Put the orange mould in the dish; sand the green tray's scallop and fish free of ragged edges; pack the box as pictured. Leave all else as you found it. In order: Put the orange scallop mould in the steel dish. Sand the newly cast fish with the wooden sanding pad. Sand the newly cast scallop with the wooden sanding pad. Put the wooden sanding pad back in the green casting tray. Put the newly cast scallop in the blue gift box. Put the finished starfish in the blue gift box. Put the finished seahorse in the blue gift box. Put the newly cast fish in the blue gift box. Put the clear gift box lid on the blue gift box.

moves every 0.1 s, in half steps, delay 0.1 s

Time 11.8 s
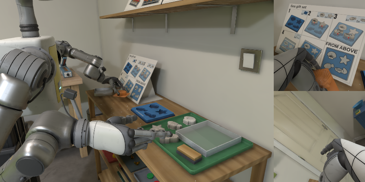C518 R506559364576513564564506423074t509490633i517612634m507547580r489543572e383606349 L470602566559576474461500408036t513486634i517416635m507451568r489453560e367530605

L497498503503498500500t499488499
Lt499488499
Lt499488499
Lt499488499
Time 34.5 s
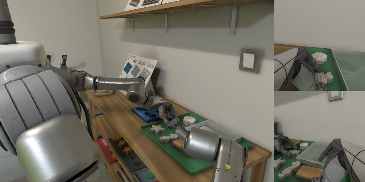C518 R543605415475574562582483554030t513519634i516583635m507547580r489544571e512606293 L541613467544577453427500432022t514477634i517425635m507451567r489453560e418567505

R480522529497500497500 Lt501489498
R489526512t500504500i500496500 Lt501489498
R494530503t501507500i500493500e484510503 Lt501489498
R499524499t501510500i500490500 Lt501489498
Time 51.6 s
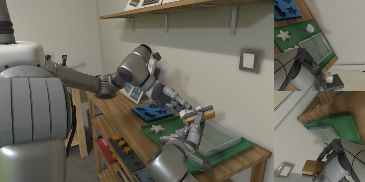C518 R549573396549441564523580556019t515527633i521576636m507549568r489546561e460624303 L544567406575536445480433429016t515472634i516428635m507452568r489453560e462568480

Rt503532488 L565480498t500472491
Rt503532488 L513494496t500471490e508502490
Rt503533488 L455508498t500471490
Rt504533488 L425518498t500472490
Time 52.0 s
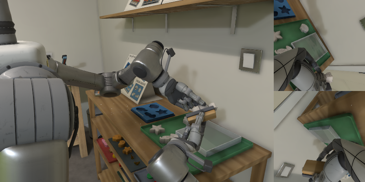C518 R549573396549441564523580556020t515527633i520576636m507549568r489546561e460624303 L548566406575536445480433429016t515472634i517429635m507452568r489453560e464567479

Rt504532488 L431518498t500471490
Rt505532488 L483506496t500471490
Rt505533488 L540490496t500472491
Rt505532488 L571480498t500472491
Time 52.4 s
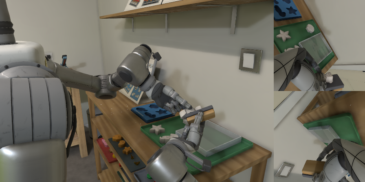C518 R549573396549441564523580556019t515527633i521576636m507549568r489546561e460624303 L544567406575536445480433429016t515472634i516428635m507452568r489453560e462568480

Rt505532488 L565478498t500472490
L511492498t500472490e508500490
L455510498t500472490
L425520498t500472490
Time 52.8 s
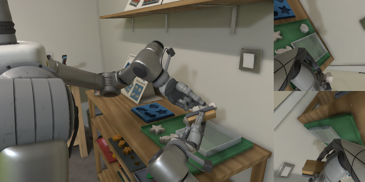C518 R549573396549441564523580556019t515527633i520576636m507549568r489546561e460624303 L548566406575536445480433429016t515472633i517428635m507452568r489453560e464567479

L429518496t500472491
L482504498t500472491
L540490496t499472491
L571480498t499472490
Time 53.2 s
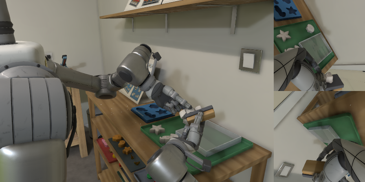C518 R549573396549441564523580556019t515527633i521576636m507549568r489546561e460624303 L544567406575536445480433429016t515472634i516428635m507452568r489453560e462568480

L565480498t499472490
Rt507532488 L511494498t499472490e506504489
Rt508532488 L462506499t499472490e483518505
Rt508533488 L463496504t499472490i506534484
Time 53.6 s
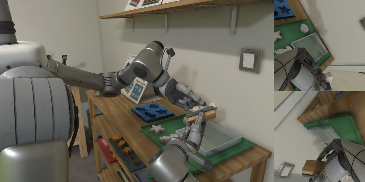C518 R549573396549441564523580556019t515527633i520576636m507549568r489546561e460624303 L549566406575536445480433429016t515472633i517429635m507452568r489453560e464567479

Rt508532488 L495476510t499472490
Rt509532488 L525464507t499472491
Rt509532488 L543460499t499471491
Rt509532488 L554456491t499471491i506534485
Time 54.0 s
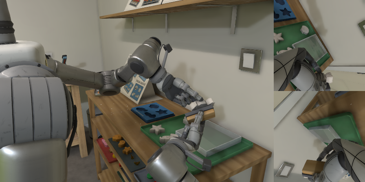C518 R549573396549441564523579556019t515527633i520577636m507549568r489546561e460624304 L553560407575536444480433429016t515472634i517429635m507452568r489453560e467562478

Rt510532488 L559454487t499471490
Rt510532488 L553460487t499471490
Rt510532488i501468488 L540470491t499470490
Rt510532488 L520482495t498470490
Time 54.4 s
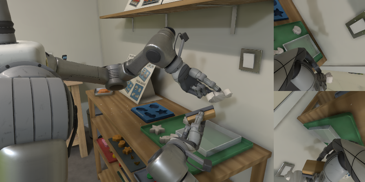C518 R549573396549440564523579556019t515527633i520577636m507549568r489546561e460624304 L564552405575536444480433429016t515472634i516429635m507452568r489453560e474555473

Rt510533488 Lt498470490
Rt511533488 L496496501t498471490
Rt511533488i502468489 Lt498471490
Rt511533488 L493500501t498471490
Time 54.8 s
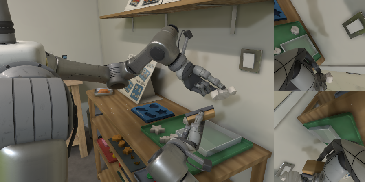C518 R549573396549440564523579556019t515527633i518577636m507549568r489546561e460624303 L565551404575536445480433429016t515473634i516429635m507452568r489453560e475554473

Rt511533488 L479510503503498500500t498470490e491516505
Rt511533488 L459522508506498500500t498470490
Rt511533488i504468489 L441532510506498500500t498471490
Rt511533488 L436536512507498499500t498471490
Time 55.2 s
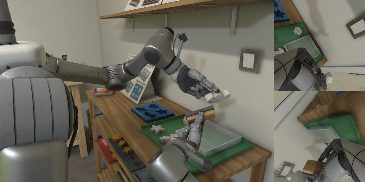C518 R549573396549440564523579556019t515527633i516577635m507549568r489546561e460624304 L558556406576538447481435427016t515472634i516429635m507452568r489453560e471558475

Rt511533488 L441536510507498499500t498471490
Rt511533488i505469490 L452530506t498471490
Rt511533488 L466526498503500500500t497470490
Rt511533488 L481520493t497471490
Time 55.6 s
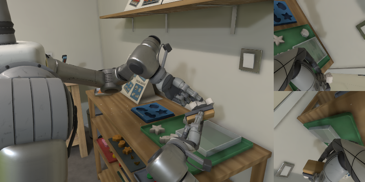C518 R549573396549440564523579556019t515528633i515577635m507549568r489546561e460624304 L548563407577539449481438424016t515472634i516429635m507452568r489453560e466562479

Rt511532488 L488518492t497471490
Rt510532488 L483516491501500501500t497471490
Rt510532488 L461516492504498502500t497471490e495490512
Rt510532488 L446518494506498500500t497471490e496462525
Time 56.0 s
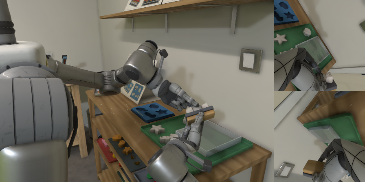C518 R549573396549441564523580556019t515528633i515577635m507549568r489546561e460624303 L544567406577540450482439423016t515472634i516429635m507452568r489453560e465563480

Rt510532488 L486504496t497471490e506448522
Rt510532488i505468489 L538488498501500501500t497471490
Rt510532488 L571478498t497471490
Rt510532488 L567480496t497472490
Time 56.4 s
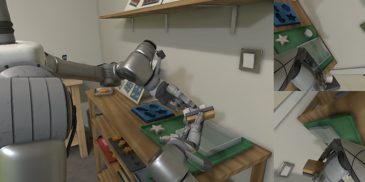C518 R549573396549441564523579556019t515528633i515577635m507549568r489546561e460624303 L548566406577541451483440422016t515472633i516429635m507452568r489453560e468554481

Rt510532488 L514494498t496472490i506535484
Rt510532488 L455510498t496472490
Rt510532488 L424518499t496472490
Rt510532488 L431518498t496472490i503534484
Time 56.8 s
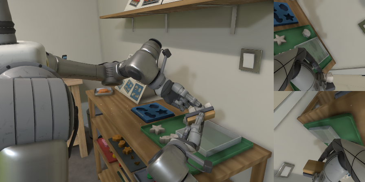C518 R549573396549440564523579556019t515528633i515577635m507549568r489546561e460624303 L544567406577541451483440422015t515472633i520429636m507452568r489453560e467555482

Rt510532488 L485504498t497472491
Rt510532488 L541490498t496472491
Rt509532488 L571480498t497473491
Rt509531488 L565480498t497473491i502534484
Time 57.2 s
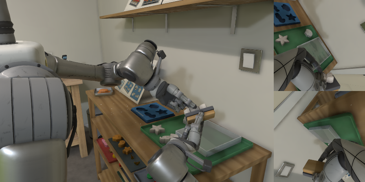C518 R549573396549440564523579556019t515528633i515577635m507549568r489546561e460624303 L548566406577541451483440422015t515471633i520429636m507452568r489453560e468553481

Rt509532488 L511492498t497473491
Rt509532489 L455508498t497473491e484518512
Rt509532489 L424520499t497473491e474528516
Rt509531489 L431520498500500500500t497472491
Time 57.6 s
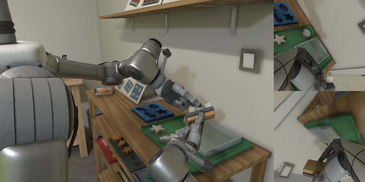C518 R549573396549441564523579556019t515528633i515577635m507549568r489546561e460624303 L544567406577541451483440422015t515472633i518429635m507452568r489453560e467555482

Rt509532489 L483504496t498472491
Rt509532488 L541488498t498472491
Rt509532489 L571480498t498472491
Rt509532489 L565480498t498472491
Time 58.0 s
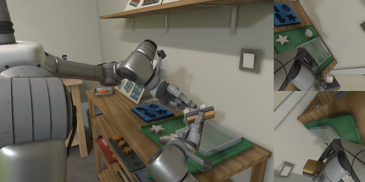C518 R549573396549441564523579556019t515528633i515577635m507549568r489546561e460624303 L549566406577542451483440422015t515472633i518429635m507452568r489453560e468553481

Rt509532489 L511494498t498472491
Rt508532489 L455510498t498472491
Rt508532489 L424520499t498472491
Rt508532489 L429520496t498472491
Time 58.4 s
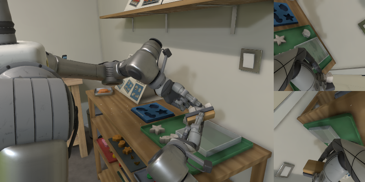C518 R549573396549441564523579556019t515528633i515577635m507549568r489546561e460624303 L544567406577541451483440422016t515472633i518429635m507452568r489453560e467554482

Rt508532489 L482506498t498472491
Rt508532489i506468489 L538490498t498472491e513496488
Rt508531489 L571480498t498472491e525488477
Rt508531489 L565480498t498472491
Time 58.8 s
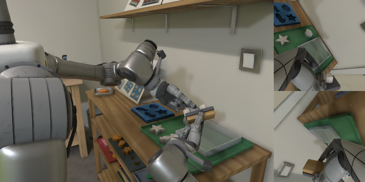C518 R549573396549441564523579556019t515528633i518577636m507549568r489546561e460624303 L548566406577542451483440422015t515472633i518429635m507452568r489453560e468554481

Rt508531488i504467488 L511494498t498472491
Rt508531489i502467488 L455508498t498472491
Rt508531489 L424518499t498473491i505535484
Rt508531489i501466488 L429520499t498472491
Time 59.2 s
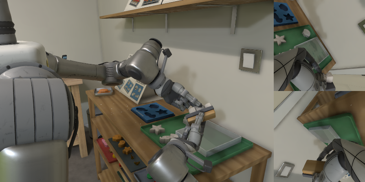C518 R549573396549440564523579556019t515528633i515577635m507549568r489546560e460624303 L544566406577541451483440422016t515472633i518429635m507452568r489453560e467555482

Rt508531489i505467489 L482506498t498472491
Rt508531489 L540490496t498472491
Rt508531489i506467489 L570480497t498472491
Rt508531489 L565480498t498472491
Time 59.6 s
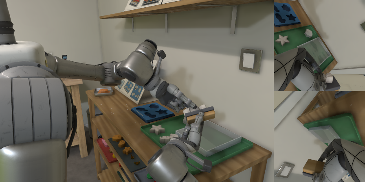C518 R549573396549441564523579556019t515528633i515577635m507549568r489546561e460624303 L548566406577542451483440422016t515472633i517429635m507452568r489453560e468553481

Rt508531489 L511494498t498472491
Rt508531489i504467488 L453510499t498472491e484520509
Rt508531489 L424520499t498472491
Rt508531489 L431520498t498472491
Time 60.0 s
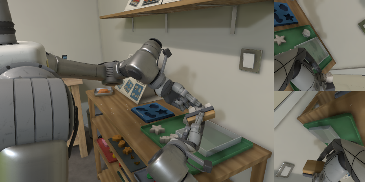C518 R549573396549440564523579556019t515528633i518578636m507549568r489546560e460624303 L544567406577541451483440422016t515472633i517429635m507452568r489453560e467555482

Rt508531489 L482504498t498472491
Rt508531489 L538490498t498472491
Rt508531489 L569480499t498472491
Rt508531489 L565480498t497472491
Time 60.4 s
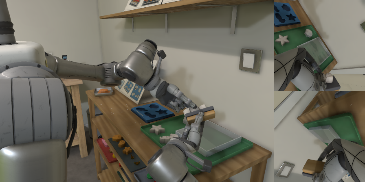C518 R549573396549441564523579556019t515528633i517577636m507549568r489546561e460624303 L549566406577541451483440422016t515472633i517429635m507452568r489453560e468553481

Rt508531489 L511494498t497472491
Rt508531489 L453510499t497472491
Rt509531489 L424520499t497472491
Rt509531489 L428520498t497472491
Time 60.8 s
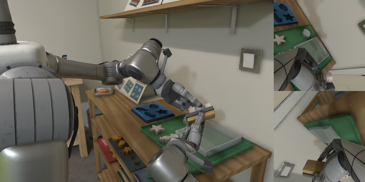C518 R549573396549440564523579556019t515528633i517577636m507549568r489546561e460624303 L544566406577541451483440422016t515472633i517429635m507452568r489453560e467554482

Rt509531489 L482506498t497472491
Rt509531489 L538490498t497472491e513496488
Rt509531489 L569480499t497472491e524488479
Rt509531489 L565480498t497472491
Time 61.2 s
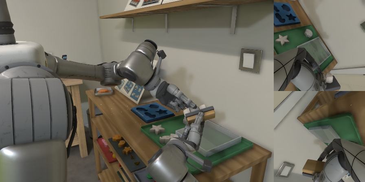C518 R549573396549441564523579556019t515528633i517577636m507549568r489546561e460624303 L549566406577542451483440422016t515472633i517429635m507452568r489453560e468554481

Rt509531489 L511494498t497472491
Rt509531489 L459506499t497472491
Rt509531489 L460496506497500500500t497472491
Rt509531489 L495478512494502500500t497472491
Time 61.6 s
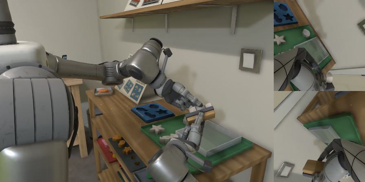C518 R549573396549440564523579556019t515528633i517577636m507549568r489546561e460624303 L547565406577541451483440422016t515472633i517429635m507452568r489453560e468553482

Rt509531489 L525468510t497472491
Rt509531489 L542462502t497471491
Rt509531489 L553456493499500499500t497471490
Rt509531489 L560454486t497471490
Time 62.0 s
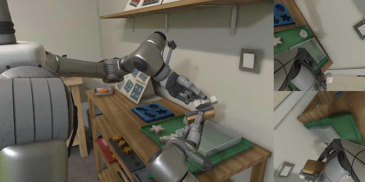C518 R549573396549440564523579556019t515528633i517577636m507549568r489546561e460624304 L556557407576540449482438424016t515472634i517429635m507452568r489453560e471548480

Rt509531489 L553460487t497471490
Rt509531489 L540468491t497471490
Rt509531489 L521482497t497471490
Rt509531489 Lt497471490
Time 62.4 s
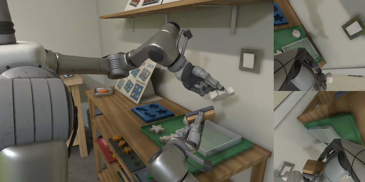C518 R549573396549440564523579556019t515528633i517577636m507549568r489546561e460624304 L565551405576540449482438424016t515472634i517429635m507452568r489453560e476543475

Rt510531489 L496498501t497471490
Rt510531489 Lt497471490
Rt510531489 L494500503t497471491
Rt510531489 L491510517507506499500t497471491
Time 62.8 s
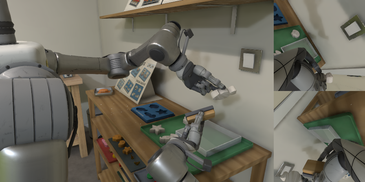C518 R549573396549440564523579556019t515528633i517577636m507549568r489546561e460624304 L565551405577540449482438424016t515472634i517429635m507452568r489453560e476543475

Rt510531489 L484522536514512498500t497471490e468516537
Rt510531489 L477536555520518495500t497471490
Rt510531489 L474544567524524494500t497471490
Rt510531489 L471548572527526494500t497471490
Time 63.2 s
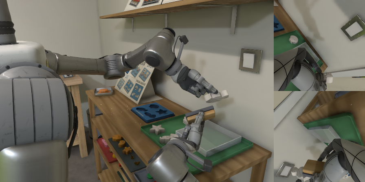C518 R549573396549441564523579556019t515528633i517577636m507549568r489546561e460624304 L562559415571545446470450419016t515473634i517429635m507452568r489453560e467546485

Rt510531489 L469550571529524496500t497471490
Rt510531489 L471548569529524496500t497471490
Rt510531489 L472548568529526496500t497471490
Rt510531489 L471548569527526494500t497471490
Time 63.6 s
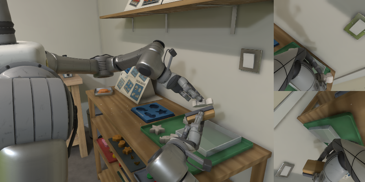C518 R549573396549441564523579556019t515528633i517577636m507549568r489546561e460624304 L556570430562554444453468417016t515473634i517429635m507452568r489453560e452547497

Rt510531489 L472548571527524494500t497471490
Rt510531489 L471548569527524494500t497471490
Rt510531489 L472548568527526494500t497471490
Rt510531489 L472550568529526496500t497471490
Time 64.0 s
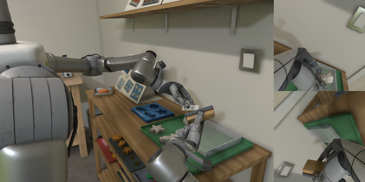C518 R549573396549441564523579556019t515528633i517577636m507549568r489546561e460624304 L550581445555563445437487423016t515473634i517429635m507452568r489453560e437547506

Rt510531489 L472548568529524496500t497471490
Rt510531489 L472548568527524494500t497471490
Rt510531489 L472548568527524494500t497471490
Rt510531489 L474546564527524494500t497471490
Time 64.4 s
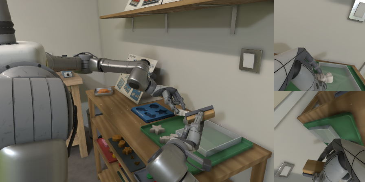C518 R549573396549441564523579556019t515528633i517577636m507549568r489546561e460624304 L544593460547572450424505435016t515473634i517429635m507452568r489453560e426544511

Rt510531489 L476546557523520496500t497471490
Rt511531489 L482544540516514497500t497471490
Rt511531489 L489540521510508499500t497471490
Rt511531489 L495538510507504499500t497471490
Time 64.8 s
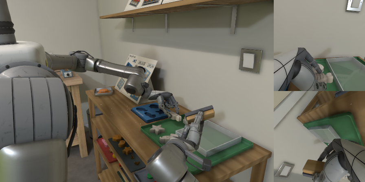C518 R549573396549441564523579556019t515528633i517577636m507549568r489546561e460624304 L540603470544578454417515446016t515473634i517429635m507452568r489453560e421543512

Rt511531489 L497538503t497471490
Rt511531489 L497536500t496471490
Rt511531489 L499532499500500500500t497478493i504526489
Rt511531489 L499518499t498492498i501509497
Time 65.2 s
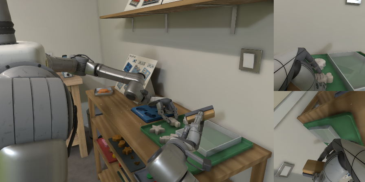C518 R549573396549441564523579556019t515528633i517577636m507549568r489546561e460624304 L540611470544578455417516447016t515473634i517429635m507452568r489453560e421548511

Rt511531489 L499504499t500501500i500499500
Rt511531489
Rt511531489 Lt500501500i500499500
Rt511531489 Lt500501500i500499500
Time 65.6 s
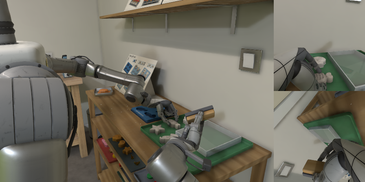C518 R549573396549440564523579556019t515528633i517577636m507549568r489546561e460624304 L540611470544578455417516446018t515474634i517428635m507452568r489453560e421548511

Rt511531489 Lt499503500i500497500
Rt511531489 Lt499506500i500493500m500501504r500501503
Rt511531489 Lt499508500i500490500m500501506r500501506
Rt511531489 Lm500500506
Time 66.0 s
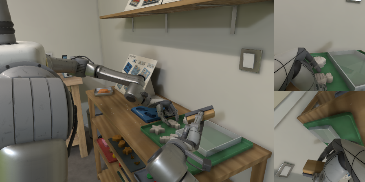C518 R549573396549441564523579556019t515528633i517577636m507549568r489546561e460624304 L540612470544578455417516446026t514479634i517421635m507453571r489454563e421548511

Rt511531489 Li499495500m500500507r500501506
Rt511531489 Lt500501500m500500506r500501505
Rt511531489 Lm500501505r500502504
Rt511531489 Lr500501503
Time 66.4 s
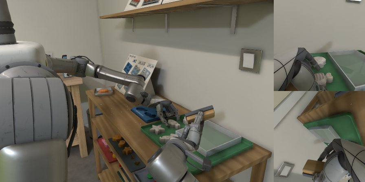C518 R549573396549441564523579556019t515528633i517577636m507549568r489546561e460624304 L540612470544578455417516446032t513483634i516417635m507453579r489456570e421548511

Rt511531489 Lm500500502
Rt512531489 Lm500500501
Rt512531489
Rt512531489
Rt512531489
Rt512531489 L499498496
Rt512531489 L500500494
Rt512531489
Rt512531489 L500498497
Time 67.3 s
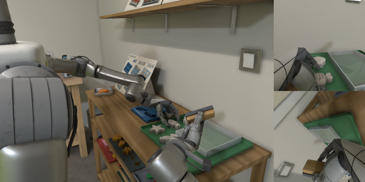C518 R549573396549441564523579556019t515528633i517577636m507549568r489546561e460624304 L540612470544578455417516446032t513483634i516417635m507453580r489456571e421549511

Rt512531489
Rt512531489 L499498499
Rt512531489 L499486499
Rt512531489 L499466499
Rt512531489 L500454500497492500500t499503500i500496500
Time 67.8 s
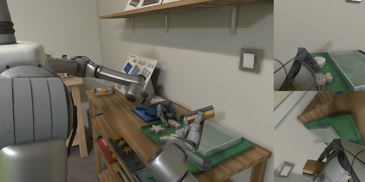C518 R549573396549441564523579556019t515528633i517577636m507549568r489546561e460624304 L540610470544578455417516446032t513483634i516417635m507453580r489456571e421547512

Rt512531489 L503458506494480500500t499507500i500492500
Rt512531489 L504472510494472500500t498510500i500489500
Rt512531489 L507488510493468498500
Rt512531489 L507498510493466498500i500496500
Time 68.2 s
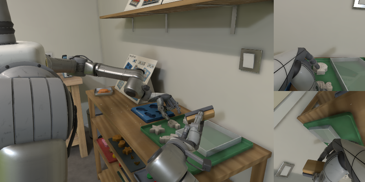C518 R549573396549441564523579556019t515528633i517577636m507549568r489546561e460624304 L541603472550576459426513434044t512490634i516407635m507453580r489456571e419551511

Rt512531489 L508500512492464500500
Rt512531489 L508500512492464500500
Rt512531489 L507500510493464498500
Rt512531489 L507500510493464498500
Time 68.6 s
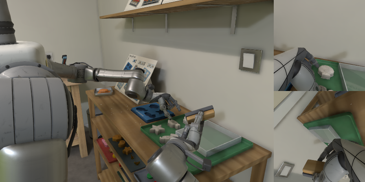C518 R549573396549441564523579556019t515528633i517577636m507549568r489546561e460624304 L543603475560574468445509417048t511493634i516405635m507453580r489456571e421560508

Rt513531489 L507500510493466498500
Rt513531489 L507500510493466498500
Rt513531489 L507502510492464500500
Rt513531489 L508500509492466500500e535514482
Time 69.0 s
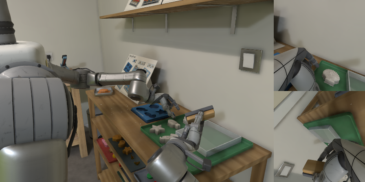C518 R549573396549441564523579556019t515528633i517577636m507549568r489546561e460624304 L545603479567571480468504405048t511493634i516405635m507453580r489456571e426566504

Rt513531489 L507500507494472500500e536494489
Rt513531489 L504498504497482500500e529486496
Rt513531489 L500498500500492500500
Rt513531489 L499500499
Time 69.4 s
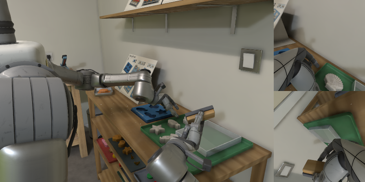C518 R549573396549441564523579556019t515528633i517577636m507549568r489546561e460624304 L547603481570570489485500401048t511493634i516405635m507453580r489456571e431565502

Rt513531489
Rt513531489
Rt513531489 L513500496500502503500
Rt513531489 L537504493501502507500
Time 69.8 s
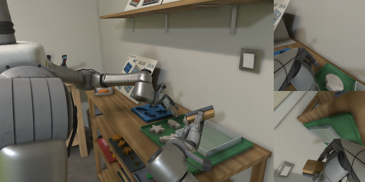C518 R549573396549440564523579556019t515528633i517577636m507549568r489546561e460624304 L548604480570571489485500401048t511493634i516405635m507453580r489456571e432565502

Rt513531489 L557508492501504510500
Rt513531489 L564512491502504511500
Rt513531489 L553516493502504509500t500497500i500504500
Rt513531489 L530522494t501493500i500507500
